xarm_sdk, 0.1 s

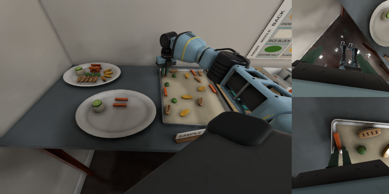R 635 -461 19, 0 0 -100, -30 -95 0, 13. L 374 256 310, -1 0 -100, 0 -100 0, 110. Base. Head -32 45. Camera 186 -43 425, 60 -37 -71, -53 -85 0
right.set_servo_cartesian([635.1, -461.3, 19.3, 179.8, 0.1, -17.5])
right.set_gripper_position(97)
left.set_servo_cartesian([373.6, 255.7, 310.3, 179.8, 0.4, 0.1])
left.set_gripper_position(850)
base.move(0.0, 0.0, 0.0)
head.move(-31.9, 45.4)

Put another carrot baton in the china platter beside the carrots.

right.set_servo_cartesian([634.7, -460.0, 36.3, 180.3, 0.0, -17.5])
right.set_gripper_position(81)
base.move(-0.1, 0.0, 0.0)
head.move(-31.8, 45.4)
